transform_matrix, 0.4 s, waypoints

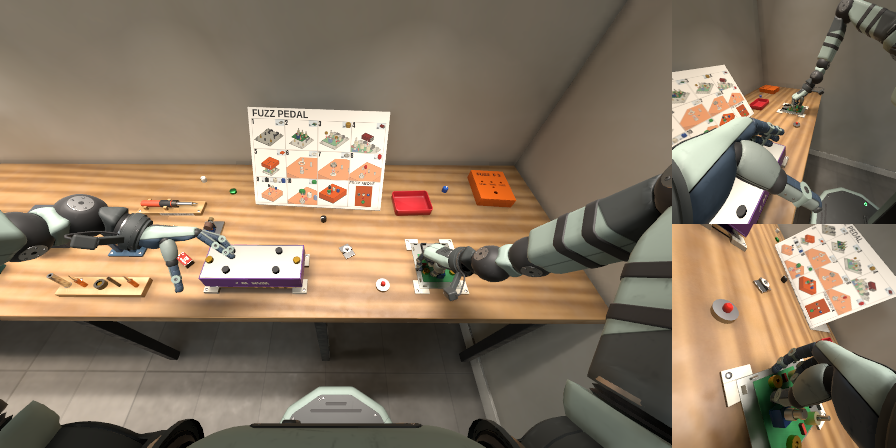R 454 -243 33, 0 0 -100, 87 50 0, 7, tips 3 27 105, 22 55 106, 6 37 62, -8 35 55. L 354 239 225, -56 -51 -66, -67 75 -1, 81, tips 13 10 103, 18 -89 104, 3 -89 105, -11 -90 102. Base. Head 0 52. Camera 130 0 644, 62 0 -78, 0 -100 0
right matrix: -0.499 0.867 0.003 0.454 0.867 0.499 -0.003 -0.243 -0.004 0.001 -1.000 0.033; gripper: 0.007; thumb: 0.003 0.027 0.105; index: 0.022 0.055 0.106; middle: 0.006 0.037 0.062; ring: -0.008 0.035 0.055
left matrix: -0.496 -0.667 -0.556 0.354 -0.434 0.745 -0.506 0.239 0.752 -0.010 -0.659 0.225; gripper: 0.081; thumb: 0.013 0.010 0.103; index: 0.018 -0.089 0.104; middle: 0.003 -0.089 0.105; ring: -0.011 -0.090 0.102
base: 0.000 0.000 0.000
head: -0.001 0.900

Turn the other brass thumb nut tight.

right gripper: 0.000; thumb: 0.008 0.039 0.104; index: 0.019 0.043 0.104; ring: -0.008 0.035 0.054
left matrix: -0.497 -0.667 -0.556 0.354 -0.435 0.745 -0.506 0.239 0.751 -0.009 -0.660 0.225
head: -0.002 0.899
